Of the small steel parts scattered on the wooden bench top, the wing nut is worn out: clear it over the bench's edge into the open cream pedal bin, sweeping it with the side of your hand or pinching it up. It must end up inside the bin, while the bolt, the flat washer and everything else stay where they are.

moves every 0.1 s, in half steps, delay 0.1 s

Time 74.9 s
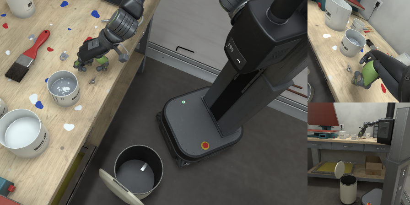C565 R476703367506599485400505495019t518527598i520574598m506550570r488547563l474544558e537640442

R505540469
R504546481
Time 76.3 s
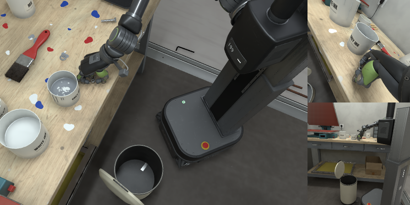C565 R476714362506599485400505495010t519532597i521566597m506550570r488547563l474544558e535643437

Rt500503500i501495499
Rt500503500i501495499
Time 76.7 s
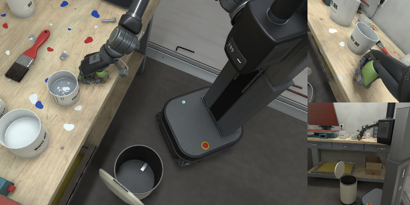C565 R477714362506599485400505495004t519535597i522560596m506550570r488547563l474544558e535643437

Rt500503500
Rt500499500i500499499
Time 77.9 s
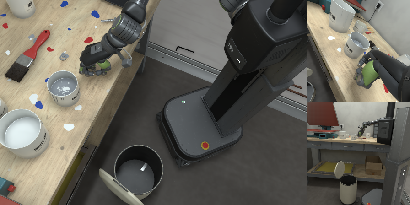C565 R479701364506599485400505495002t519536597i523558595m506550564r488547558l475544553e538638441

hold
Rm500500499r499501499l500501499
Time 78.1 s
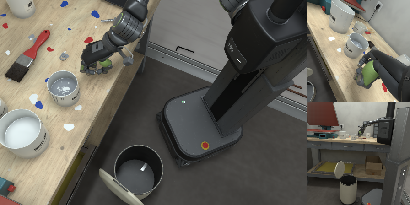C565 R479701363506599485400505495002t519536597i523558595m506550563r488547558l475544553e538638441

hold
hold
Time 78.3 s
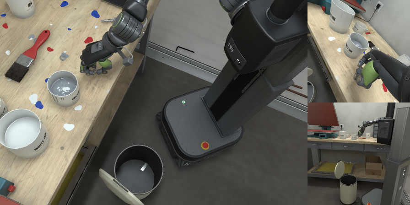C565 R479701363506599485400505495002t519537596i523558595m506550563r488547557l475544552e538638441

hold
R501498499t500502500i500498499l499501500
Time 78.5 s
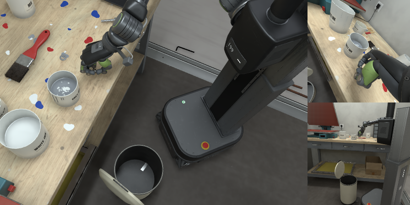C565 R479701363506599485400505495000t519539595i523556594m506550563r488547557l475545552e538638441

Rt500502500i500498500
Ri500498500
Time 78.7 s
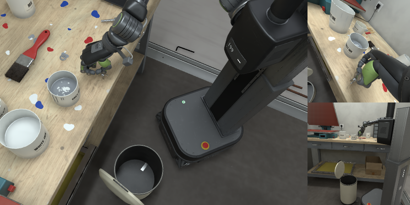C565 R479701363506599485400505495000t519540595i523555594m506550563r487547557l474545552e538638441

Rt500502500
hold
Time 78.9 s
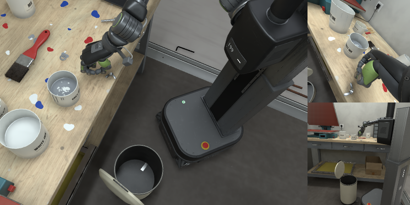C565 R479701363506599485400505495000t519540596i523554594m506550563r487547557l474546552e538638441

R504498498500498500500t500503499
R504498498501494501500t500499501i500503501m500500501r500500501l501499501
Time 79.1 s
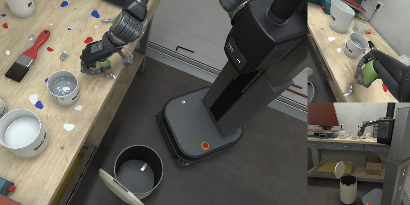C565 R479701363506599485400505494000t519541596i523554594m506550563r487547557l474546552e538638441

R506498500503488506500t499492502i498512503m500499504r500499504l501499503
R509498503507480510500t499486502i497519503m500500505r500500504l500499505
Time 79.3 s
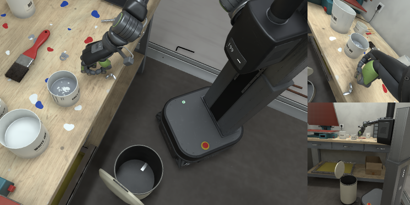C565 R479701363505599486401504490000t519539597i523558596m506550564r488547558l474545553e538638442

R511498502512472511500t500485502i497519502m500500505r500499505l500500503
R511498502515468514500t500489501m500500505r500499504l500500502
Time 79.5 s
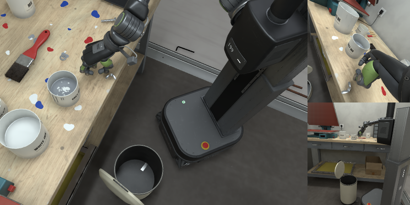C565 R480701364502600491402500481015t518530598i520571598m506550567r488547561l474544556e538638443

R513498504515466514500l500500502
R513498504513466515500t500498499m500500502
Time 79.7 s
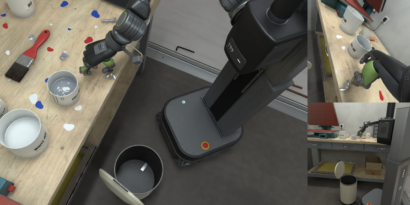C565 R481701365498600496405497469022t518525598i520576598m506550570r488546563l474544557e539638445

R513498504513466515500
R514498502515466514500
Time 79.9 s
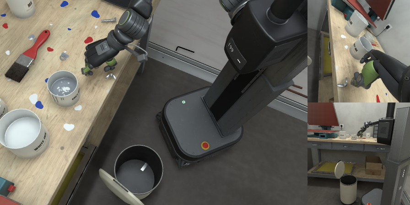C565 R482701365492600500410493457023t518524598i520577598m506550571r488546564l474544558e540638447

R513498504515466514500
R514500502515466514500
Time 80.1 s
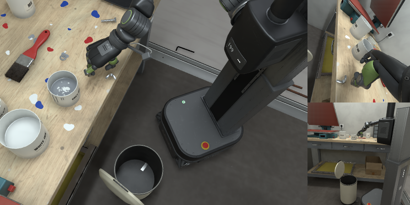C565 R483701366487599505417492445023t518524597i520577598m506550571r488546564l474544558e541638448

R513500504515466514500
R513498504513466512500
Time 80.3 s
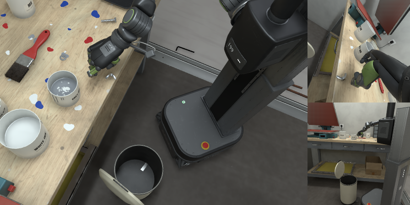C565 R484701366481598508425491435023t518524597i520577598m506550571r488546564l474544558e541638450

R514500505512466514500
R514498505513466515500
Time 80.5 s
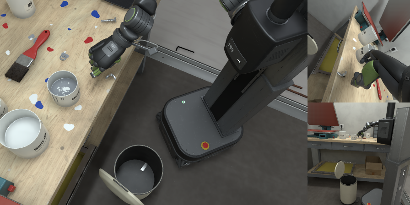C565 R485701367475596510434490425023t518524597i520577598m506550571r488546564l474544558e542638452

R514498505515466514500
R513500504513468512500
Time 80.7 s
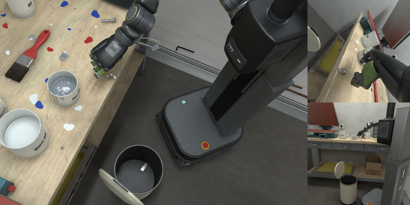C565 R486701368469594511445491417023t518524597i520577598m506550571r488546564l474544558e543638454

R511500502513470512500
R510500504512474511500
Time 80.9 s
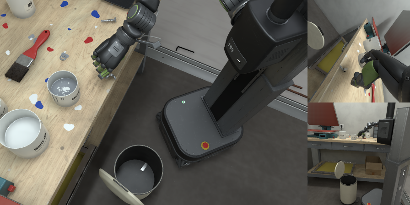C565 R487701368463592512455493411023t518524597i520577598m506550571r488546564l474544558e544639455

R510500504510478510500
R507498501506482508500
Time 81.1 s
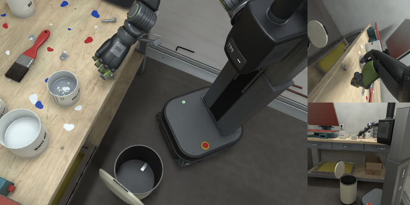C565 R488701369459590512463495407023t518524597i520577598m506550571r488546564l474544558e544639456

R504498501504488504500
hold
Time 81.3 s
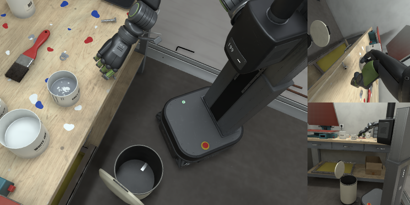C565 R488701369456589511467496406023t518524597i520577598m506550571r488546564l474544558e545639457

hold
hold
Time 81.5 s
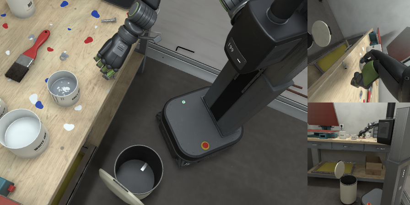C565 R488701369456589511468496405023t518524597i520577598m506550571r488546564l474544558e545639457

hold
R504510498500492503500t500501500i500498500
R506520497500484506500t500502500
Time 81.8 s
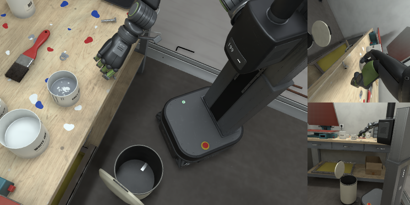C565 R489701369456589510470496405023t518524597i520577598m506550571r488546564l474544558e545639457

R505530494502478507500t500504499i500496499m500500498r500500498l500500498
R505534494500476508500t500501500i500499500m500501500r500501500l500499500e501480487
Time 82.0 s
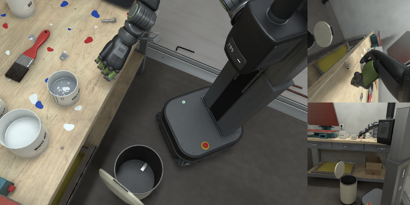C565 R489704369453588507477496403020t518526597i520575597m506550570r488546563l474544558e544641458

R503536497500484506500t500503499i500497499m500500499r500500499l500500499e501470479
R503534500t500499500i500499500m500500501r500500501l500500501e497482480
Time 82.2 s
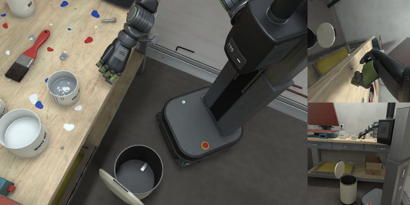C565 R489708368450587504484495401019t518527597i520574597m506550570r488546563l474544557e545637455

R503530500i500501500e493498488
R501520499500500500500t500499501i500501501e496502493
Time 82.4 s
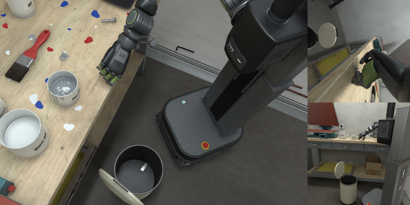C565 R489712368450587504485496401018t518527597i520573597m506550570r488546563l474544558e544637454

R501508499e497502494
hold
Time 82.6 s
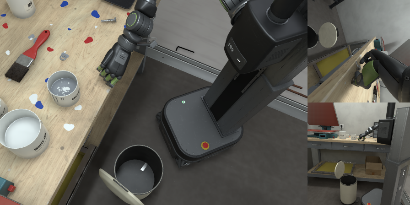C565 R489713368450586504485495401019t518527597i520574598m506550570r488546564l474544558e544637453

hold
Rt501502501i500497500
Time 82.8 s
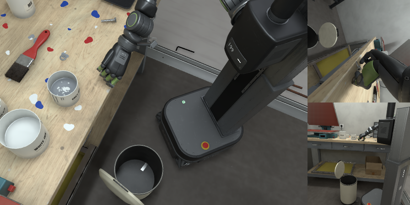C565 R489713368450587504485495401019t518527597i520574598m506550570r488546564l474544558e544637453

Rt501505500i501495499
hold
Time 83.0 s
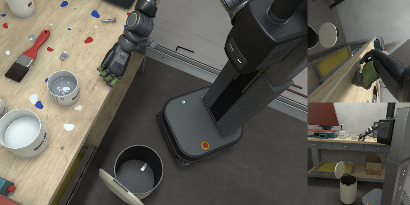C565 R489713368450587504485495401017t518528597i520572598m506550570r488546564l474544558e544637453

Ri501495499
Ri500495500
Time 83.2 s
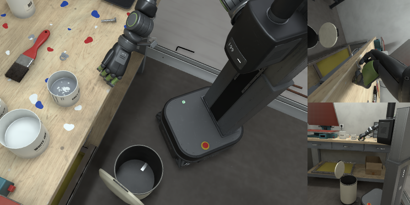C565 R489713368450587504485495401013t518531597i521569597m506550570r488546564l474544558e544637453

hold
Rt500502501i500496500
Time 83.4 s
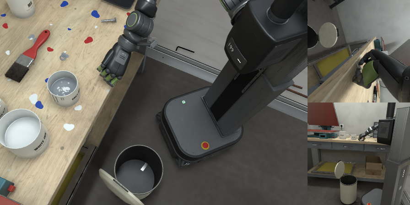C565 R489713368450587504485495401010t518532597i521566597m506550570r488546564l474544558e544637453

Rt501503501i501495499
Rt501503501i501495499
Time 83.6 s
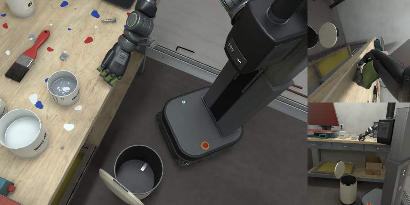C565 R489713368450587504485495401008t518533597i521564597m506550570r488546564l474544558e544637453

Rt501503501i501495499
Rt501503500i501495499
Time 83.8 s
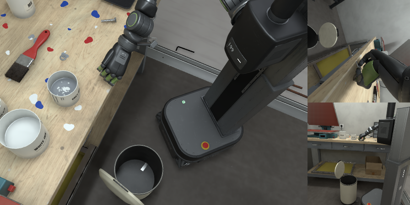C565 R489713368450587504485495401005t518534597i522561596m506550570r488546564l474544558e544637453

Rt501503500i501496499
Rt500503500i500497499
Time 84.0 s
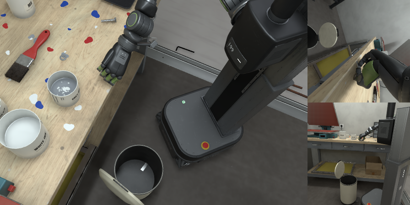C565 R489713368450587504485495401002t518536597i523558596m506550570r488546564l474544558e544637453

Rt501500500i500499499
Rt501502498i500497498m500500498r500500498l500500499
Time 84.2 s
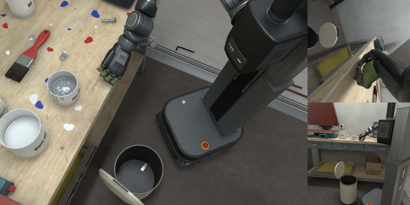C565 R489713368450587504485495401002t518536597i522558596m506550570r488546564l474544558e544637453

Rm500500497l501500498
Rt501503499r500500497
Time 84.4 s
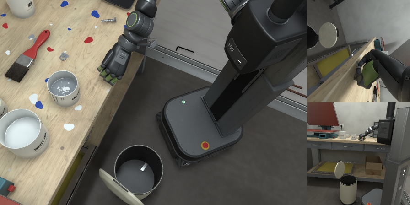C565 R489713368450587504485495401002t518536596i522557595m506550569r488546562l474544557e544637453

R501494499m500500497l501500498
R501486499r500500498l500500498e507480493
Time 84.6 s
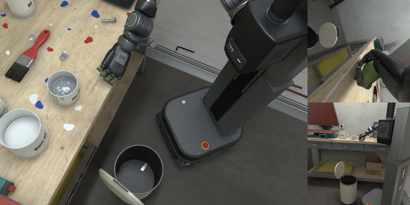C565 R489713368450587504485495401002t518536596i522557595m506550567r488546561l475544556e544636453

R501478499m500500497r500500498l500500498e512468490
R501474499t501502500r500500498l500500498e515464487
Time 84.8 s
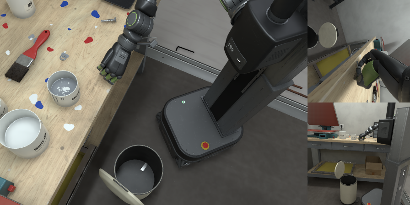C565 R489711368450587504485495401002t518536597i522557595m506550566r488546560l474544555e545633452

R501472499r500501498e518462484
R501472499r500501499e519462480
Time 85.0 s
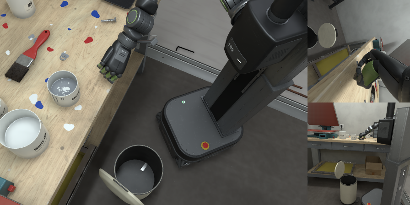C565 R489708368450587503485495401002t518536597i522557595m506550565r488546559l474544554e547629450

R501482499t500502499i500498499m500500501
R501492499
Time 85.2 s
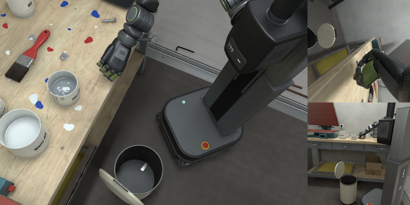C565 R489706368450587504485495401002t519536597i522557595m506550565r488547558l474544553e548626448

hold
hold
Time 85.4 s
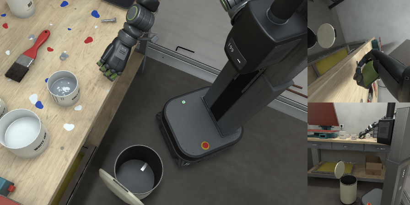C565 R489706368450587504485495401002t518536597i522557596m506550565r488547558l474544553e548626448

hold
hold
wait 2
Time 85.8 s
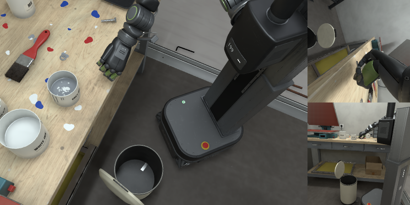C565 R489706368450587504485495401002t518536597i522557596m506550565r488547558l474544553e548626448

R503500497
hold
hold
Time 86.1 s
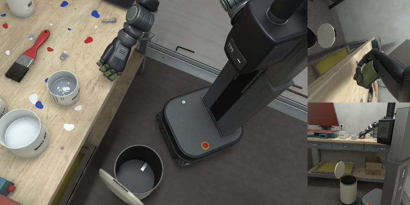C565 R489706368450587504485495401002t518536597i522557596m506550565r488547558l474544553e548626448

hold
R511482485e509480484
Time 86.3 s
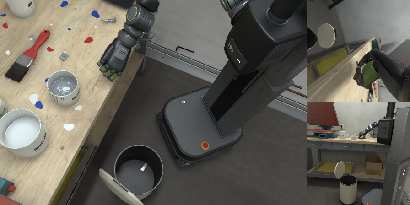C565 R489706368450587504485495401002t518536597i522557596m506550565r488547558l474544553e548626448

R523468470499502499500e517460467
R538456448497508494500e518460460
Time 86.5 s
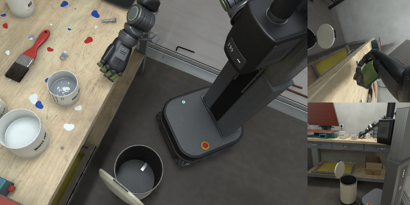C565 R491703365451587503484495401002t518536597i522557596m506550565r488547558l474544553e550622445

R547456432497514492500
R557464419495518487500e503484456
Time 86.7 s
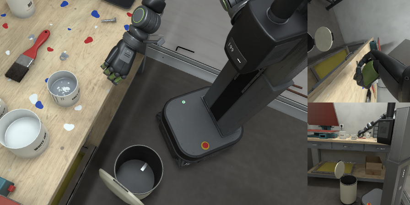C565 R496698358453588505479494402002t518536597i522557596m506550565r488547558l474544553e551619440

R562472413494518486500e498488449
R565484410493518488500t500503499l500500501e498488435
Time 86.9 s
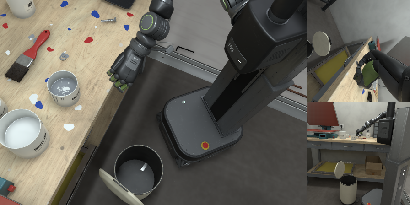C565 R502695349459591506472494404002t518536597i522557596m506550565r488547558l474544553e551618435

R565492407494518489500t500504498i500497498m500500499
R565508407495520487500l500501500
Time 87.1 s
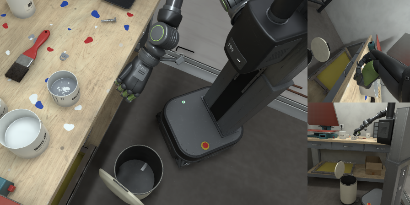C565 R509695340463593507465493406002t518536597i522557596m506550565r488547558l474544554e551616427

R562524413493520488500i501496498m500500498r500500499l500501499
R554548425493518488500
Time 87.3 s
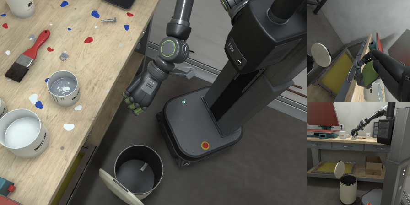C565 R516697330468594508458493410002t518536597i522557596m507550564r488547558l474545553e551616417

R545570435493518488500t501504498r500500498l500500499
R534588449493518488500m500500499l500500499
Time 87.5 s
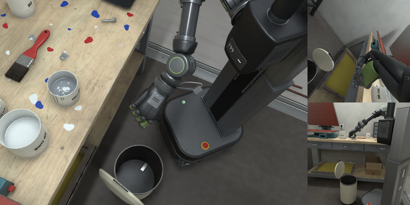C565 R521705323473596507452493413001t518536597i523557596m507550564r488547557l474545553e551619408

R526598464493518488500
R518604475493520488500
